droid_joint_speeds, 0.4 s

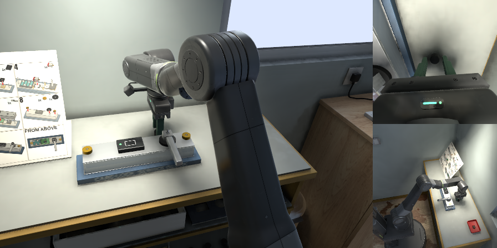R joints -13 47 58 0 75 -78, 676 72 35, 0 1 -100, 100 0 0, 39. Torso joints 333. Base. Camera -51 255 587, 76 -29 -58, -31 -95 7

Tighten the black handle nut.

[0.00, 0.02, 0.03, 0.00, -0.05, 0.00, 0.65, 0.000, 0.000, 0.000, 0.000]
